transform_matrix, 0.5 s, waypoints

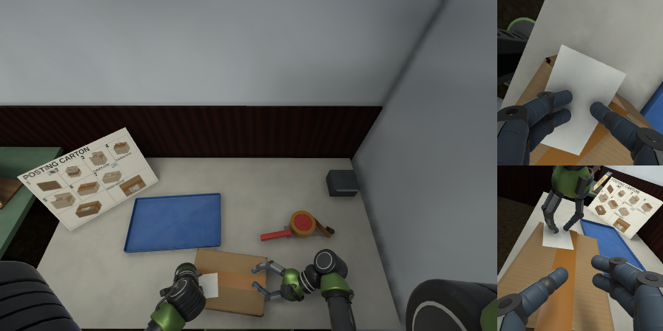R 242 -27 188, 23 91 -35, 90 -7 42, 26, tips 0 -22 145, 12 21 147, -12 21 147. L 231 185 122, 0 0 -100, 91 42 0, 20, tips 0 20 145, 12 -17 146, -12 -17 146. Base. Head 0 55. Camera 102 1 1019, 57 0 -82, 0 -100 0
right matrix: -0.363 0.903 0.229 0.242 0.410 -0.066 0.910 -0.027 0.837 0.424 -0.346 0.188; gripper: 0.026; thumb: 0.000 -0.022 0.145; index: 0.012 0.021 0.147; middle: -0.012 0.021 0.147
left matrix: -0.422 0.907 0.003 0.231 0.907 0.422 -0.002 0.185 -0.003 0.002 -1.000 0.122; gripper: 0.020; thumb: 0.000 0.020 0.145; index: 0.012 -0.017 0.146; middle: -0.012 -0.017 0.146
base: 0.000 0.000 0.000
head: 0.001 0.960

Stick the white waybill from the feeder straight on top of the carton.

right matrix: -0.855 0.518 -0.010 0.233 0.183 0.321 0.929 -0.056 0.484 0.793 -0.369 0.166
left matrix: -0.461 0.887 -0.007 0.217 0.887 0.461 -0.009 0.142 -0.005 -0.010 -1.000 0.120; gripper: 0.021; thumb: 0.000 0.019 0.146; index: 0.012 -0.018 0.147; middle: -0.012 -0.020 0.147
head: 0.003 0.960
